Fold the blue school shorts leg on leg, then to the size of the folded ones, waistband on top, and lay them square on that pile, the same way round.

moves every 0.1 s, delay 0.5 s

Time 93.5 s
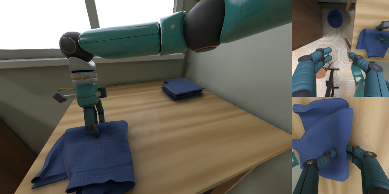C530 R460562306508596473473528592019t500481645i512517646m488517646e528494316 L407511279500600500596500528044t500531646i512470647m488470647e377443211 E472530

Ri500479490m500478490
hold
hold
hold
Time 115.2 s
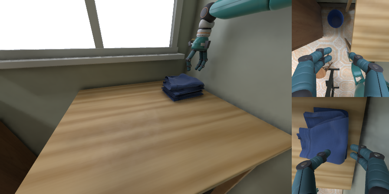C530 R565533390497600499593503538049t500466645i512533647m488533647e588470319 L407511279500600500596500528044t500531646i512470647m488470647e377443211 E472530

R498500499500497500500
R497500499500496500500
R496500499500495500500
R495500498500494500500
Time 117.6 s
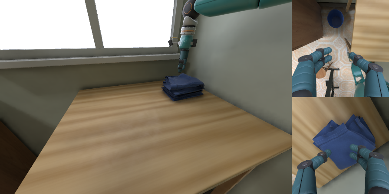C530 R544533382500600500536500593046t500468646i512531647m488531647e585470320 L407511279500600500596500528044t500531646i512470647m488470647e377443211 E472530

R491511497500488500500
R494511498500491500500
R496511499500494500500
R498511499
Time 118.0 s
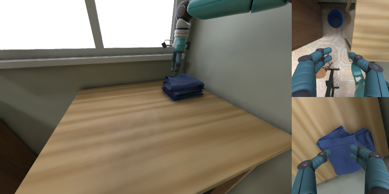C530 R536536380500600500512500599045t500468646i512531647m488531647e582472321 L407511279500600500596500528044t500531646i512470647m488470647e377443211 E472530

R499511499
R499511500
R499510500
R499510500500499500500
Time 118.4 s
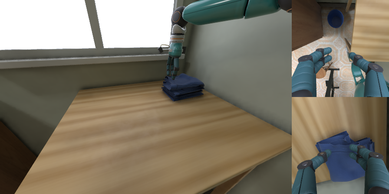C530 R532540379500600500496500600045t500468646i512531647m488530647e580474322 L407511279500600500596500528044t500531646i512470647m488470647e377443211 E472530

R499509500
R499508500
R500507500
R500507500
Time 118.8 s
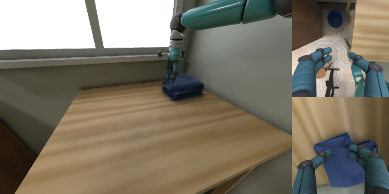C530 R532545378500600500495500600045t500468646i512531647m488530647e579477322 L407511279500600500596500528044t500531646i512470647m488470647e377443211 E472530

hold
R500502499
hold
hold
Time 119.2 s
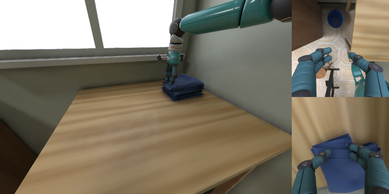C530 R531549378500600500494500600045t500468646i512531647m488530647e578479322 L407511279500600500596500528044t500531646i512470647m488470647e377443211 E472530

hold
R500501499500499500500
hold
R500501498500499500500
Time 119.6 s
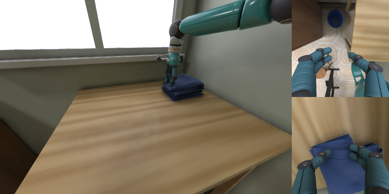C530 R531550378500600500494500600045t500468646i512531647m488530646e578479322 L407511279500600500596500528044t500531646i512470647m488470647e377443211 E472530

R500501497500498500500
R500501496500497500500
R501501495499497500500
R501501494499497500500
R500501494500496500500
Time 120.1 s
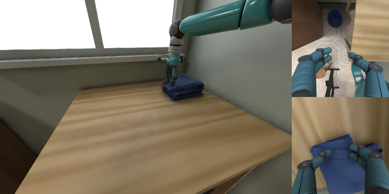C530 R531550378500600500493500600045t500468646i512531647m488530646e579479322 L407511279500600500596500528044t500531646i512470647m488470647e377443211 E472530

R500501494500495500500i500499500
R500501493499495500500m500498500
R500501494499496500500t500501500
R500501494500496500500
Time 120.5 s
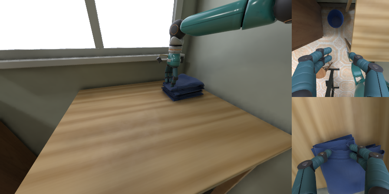C530 R532550376500600500489500599045t500468646i512531647m488531647e580479321 L407511279500600500596500528044t500531646i512470647m488470647e377443211 E472530

R501501495500496500500m500497500
R501500495500497500500e503496500
R500500496499498500500
R500500497499498500500
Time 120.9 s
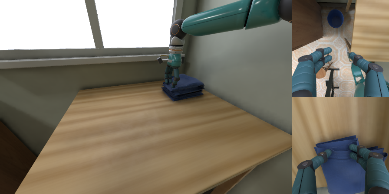C530 R532550374500600500482500598045t500468646i512530647m488531647e582479321 L407511279500600500596500528044t500531646i512470647m488470647e377443211 E472530

R500501497500498500500
hold
Rm500500501
hold
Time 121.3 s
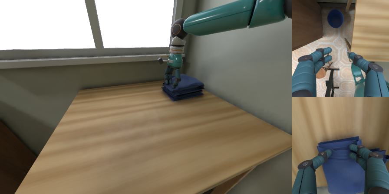C530 R532550372500600501477499597043t500469646i512530647m488529647e584478320 L407511279500600500596500528044t500531646i512470647m488470647e377443211 E472530

hold
R500498499t500499500m500501500
R500496499
R500494500m500502499
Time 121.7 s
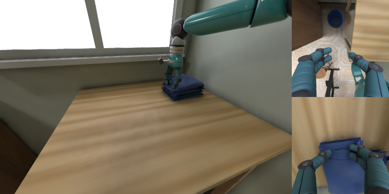C530 R532550371500600501475499597043t500469646i512530647m488529647e585478320 L407511279500600500596500528044t500531646i512470647m488470647e377443211 E472530

R500492500t500498500i500501500m500502499
R500490500
R500489501t500498500i500502500m500502500
R500488501
R501487501500499500500t500496500i500504500m500504500
R503485503i500504500
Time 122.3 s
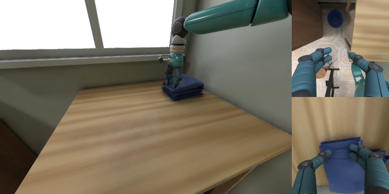C530 R532549370500600500475500597044t500469646i512530647m488530647e585477320 L407511279500600500596500528044t500531646i512470647m488470647e377443211 E472530

R506483505500498500500i500504500
R514482512500498500500t500494500i500506500m500506500
R522481519500497500500t500496500i500504500m500504500
R528484523500496500500t500491500i500509500m500509500
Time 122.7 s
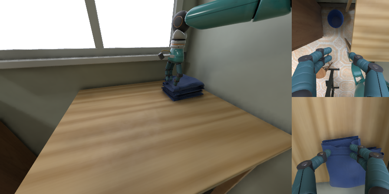C530 R532544371500600500475500597048t500467646i512532647m488532646e586475320 L407511279500600500596500528044t500531646i512470647m488470647e377443211 E472530

R530488524500496500500t500497500i500504500m500504500
R528493522t500492500i500509500m500509500
R524497518500498500500t500496500i500504500m500504500
R522500516500498499500t500492500i500507500m500507500
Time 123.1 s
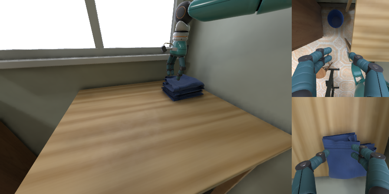C530 R535537374500600501473499596056t500463646i512536647m488536646e587472320 L407511279500600500596500528044t500531646i512470647m488470647e377443211 E472530

R520501514500498499500t500496500i500504500m500504500
R518502512t500494500i500506500m500506500
R516502510501499500500t500497500i500503500m500503500
R513502508501499500500t500496500i500504500m500504500
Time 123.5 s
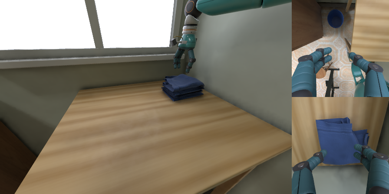C530 R547531383500600500468500595070t500456646i512543647m488543647e587470320 L407511279500600500596500528044t500531646i512470647m488470647e377443211 E472530

R511502507500499500500
R509501506500499500500m500503500
R508501505
R505501503t500499500i500501500m500501500
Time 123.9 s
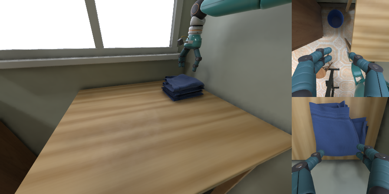C530 R557532390500600500466500594085t500449646i512550647m488550647e584470321 L407511279500600500596500528044t500531646i512470647m488470647e377443211 E472530

hold
hold
hold
R500502500
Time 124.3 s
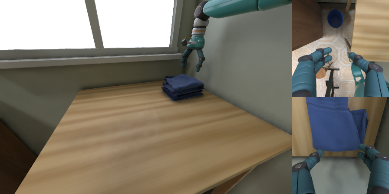C530 R562532392500600500464500593090t500446646i512553647m488553647e583471321 L407511279500600500596500528044t500531646i512470647m488470647e377443211 E472530

R500504500
R500506500
R500507500
R501509500
R501511500e500501500
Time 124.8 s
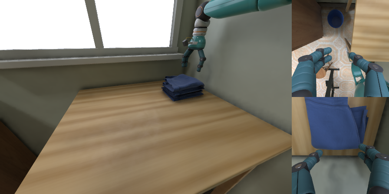C530 R562533393500600500464500593091t500445646i512553647m488554647e583471321 L407511279500600500596500528044t500531646i512470647m488470647e377443211 E472530

R501513500
R501514500
R501515500
R501514500
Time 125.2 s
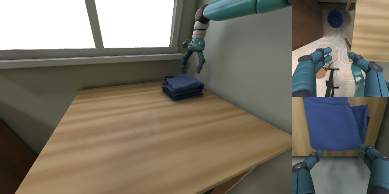C530 R563536393500600500464500593091t500445646i512554647m488554647e582472321 L407511279500600500596500528044t500531646i512470647m488470647e377443211 E472530

R500513500
R500512500
R501510499
R501508500
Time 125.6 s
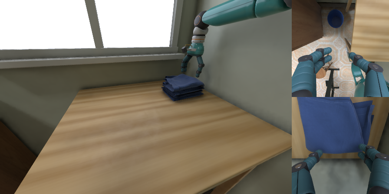C530 R563541393500600500464500593091t500445646i512554647m488554647e582473321 L407511279500600500596500528044t500531646i512470647m488470647e377443211 E472530

R500506500
R500505500
R500503500
hold
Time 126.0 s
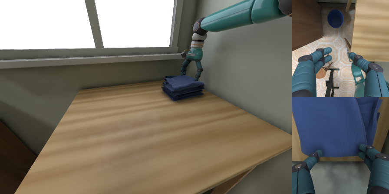C530 R563546393500600500464500593091t500445646i512554647m488554647e581476321 L407511279500600500596500528044t500531646i512470647m488470647e377443211 E472530

hold
Rt500500499
hold
hold
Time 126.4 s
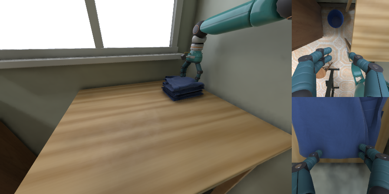C530 R563549393500600500464500593092t500445646i512554647m488554647e581478321 L407511279500600500596500528044t500531646i512470647m488470647e377443211 E472530

R500501500
R500502500
R500503500
R500503500
hold
Rt500500501
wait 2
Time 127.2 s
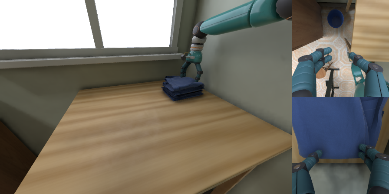C530 R563549393500600500464500593092t500445645i512554647m488554647e581478321 L407511279500600500596500528044t500531646i512470647m488470647e377443211 E472530

hold
Ri500501499
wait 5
R500500500i500500501 Lt500501500i500499500m500499500
R500497500t500499500i500501501m500501500 Lt500504500i500496500m500496500
R500495500 Lt500506500i500494500m500494500
R500493500i500501500m500501500 Lt500503500i500497500m500497500
R500492500t500499500 Lt500506500i500494500m500494500
R500490500t500498500i500501500m500502500 Lt500503500i500496500m500496500
R499489499 Lt500507500i500493500m500493500
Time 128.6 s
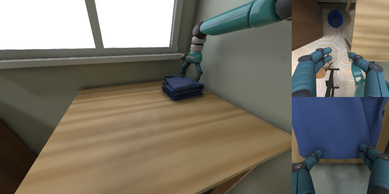C530 R563549393500600500464500593092t500445646i512554646m488554647e581478321 L407511279500600500596500528044t500531646i512470647m488470647e377443211 E472530

R499487499t500498500i500502500m500502500 Lt500503500i500496500m500496500
R499485499 Lt500507500i500493500m500493500
R499483499t500497500i500503500m500503500 Lt500504500i500496500m500496500
R499482497 Lt500507500i500493500m500493500
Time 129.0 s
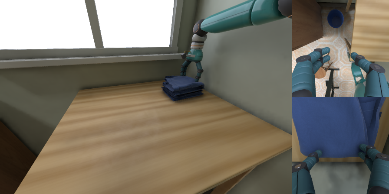C530 R563547393500600500464500593094t500444646i512555647m488555647e581477321 L407511279500600500596500528053t500536646i512466647m488466647e377443211 E472530

R497480495t500497500i500504500m500504500 Lt500504500i500496500m500496500
R492476490t500495500i500505500m500505500 Lt500507500i500493500m500493500
R485473485t500497500i500503500m500503500 Lt500504500i500496500m500496500
R479473478t500494500i500506500m500506500e513483495 Lt500506500i500493500m500493500
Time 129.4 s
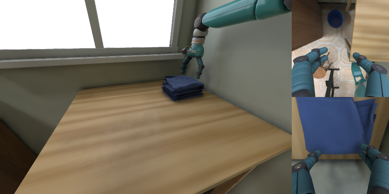C530 R563540392500600500464500593098t500442646i512557647m488557647e584473321 L407511279500600500596500528068t500543646i512458647m488458647e377443211 E472530

R475473474t500497500i500503500m500503500 Lt500503500i500496500m500496500
R475475473t500493500i500508500m500508500 Lt500506500i500494500m500494500
R475479473t500497500i500503500m500503500 Lt500503500i500497500m500497500
R476482474t500495500i500505500m500505500 Lt500507500i500494500m500494500
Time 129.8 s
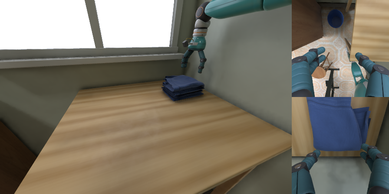C530 R561532390500600500464500593105t500438646i512561647m488561647e587470320 L407511279500600500596500528078t500548646i512453647m488453647e377443211 E472530

R476484476 Lt500503500i500497500m500497500
R477486477t500497500i500503500m500503500 Lt500507500i500493500m500493500
R478488478t500498500 Lt500503499i500497499m500497499
R481491480m500501500 Lt500507499i500493499m500493499
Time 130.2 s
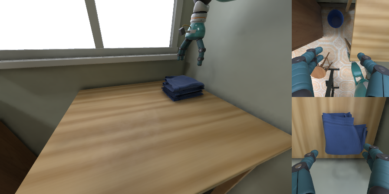C530 R551520380500600501464499593117t500432646i512567647m488567647e592464318 L407512279500600500596500528090t500554646i512447647m488447647e377443211 E472530

R482492481t500499500i500501500m500501500 Lt500503500i500497500m500497500
R484494483 Lt500507500i500493500m500493500
R486495485 Lt500501500i500498500m500498500
R488496487 Lt500507500i500493500m500493500
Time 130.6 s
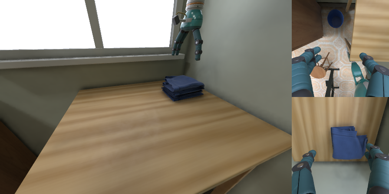C530 R539512368500600501464499593126t500427646i512572647m488572647e593461317 L407511279500600500596500528103t500561646i512440647m488440647e377443211 E472530

R489496489 Lt500502500i500498500m500498500
R490497490 Lt500507500i500493500m500493500
R491498491 Lt500505500
R495499495
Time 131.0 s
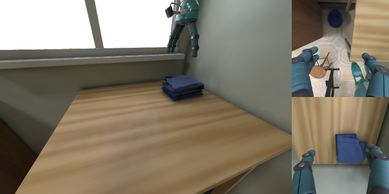C530 R533509361500600501464499593126t500426646i512573647m488573647e592460317 L407511279500600500596500528113t500566645i512435647m488435647e377443211 E472530

hold
R500500500
hold
hold
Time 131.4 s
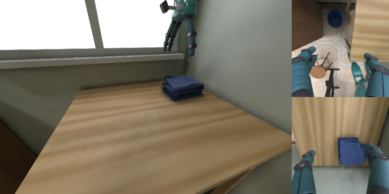C530 R528508356500600500464500593126t500425646i512574647m488574647e591460318 L407511279500600500596500528124t500571645i512430647m488430647e377443211 E472530

hold
hold
hold
hold
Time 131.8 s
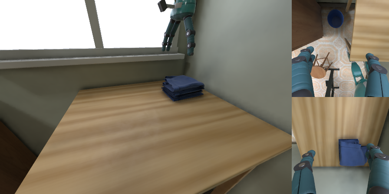C530 R526507355500600500464500593126t500425646i512574647m488574647e590460318 L407511279500600500596500528126t500575645i512426646m488426647e377443211 E472530

hold
hold
hold
hold
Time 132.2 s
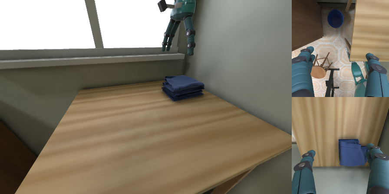C530 R526507355500600500464500593126t500425646i512574647m488574647e590460318 L407511279500600500596500528126t500575645i512426646m488426647e377443211 E472530

hold
hold
hold
hold
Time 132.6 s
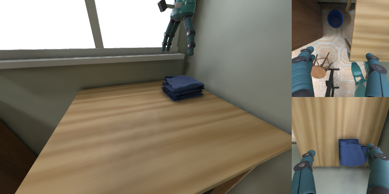C530 R526507355500600500464500593126t500425646i512574647m488574647e590460318 L407511279500600500596500528126t500575645i512426646m488426647e377443211 E472530

done
